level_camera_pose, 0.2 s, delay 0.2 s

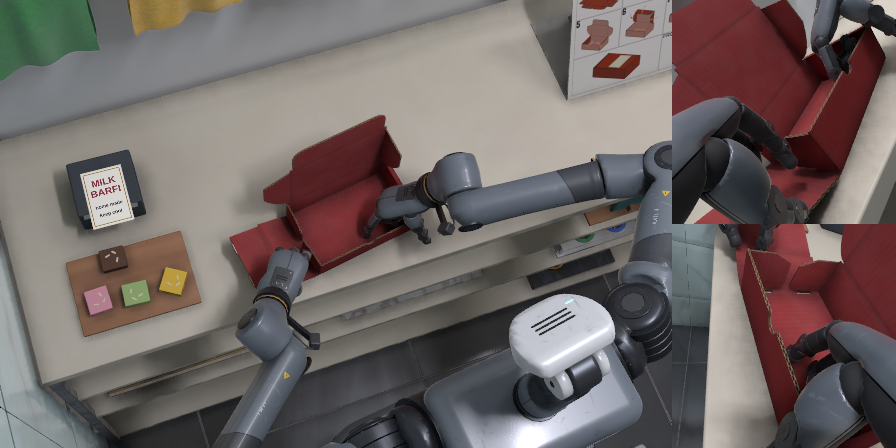R 228 1757 630, 9 97 -23, -97 14 21, 69, tips 17 -13 122, 28 100 125, 6 44 75, -13 40 67. L 38 1729 541, 8 94 32, -25 33 -91, 17, tips 16 -21 124, 25 -66 125, 6 -44 75, -13 -40 66. Base. Camera 1779, 6 94 34, 100 -6 0
R557939407509597477403514521069t500500500i500500500m500500500r500500500 L509932385508594532475533409017t500500500i500500500m500500500r500500500 B500500500

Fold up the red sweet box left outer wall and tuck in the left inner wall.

R559945406519595474405524519054t500500499i499490502m500500499 L512929388506597522474522406000t504479495
